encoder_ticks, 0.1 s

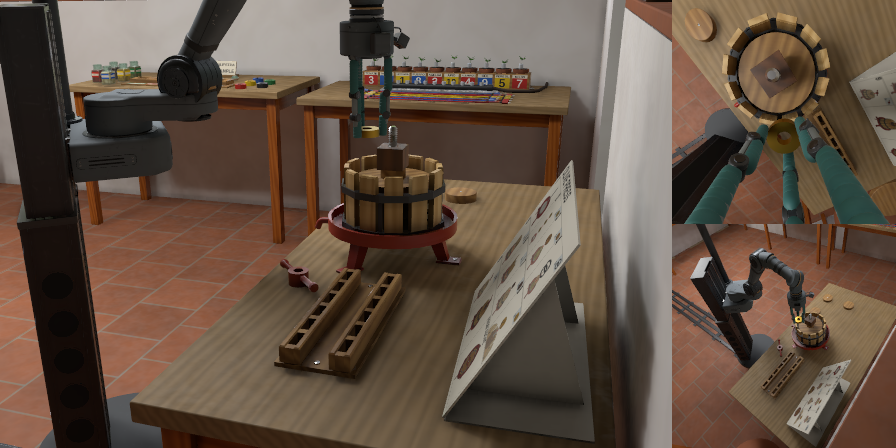R joints 19 20 25 82 -26 88 52, 505 -297 291, 0 0 -100, 89 -46 0, 44. Torso joints 734. Base. Camera 12 -1556 556, 30 90 -32, 95 -33 -2
2267,2279,2327,2977,1755,3046,2644,44,734,0,0,2048

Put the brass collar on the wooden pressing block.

2251,2229,2374,2856,1720,3139,2671,35,734,0,0,2048
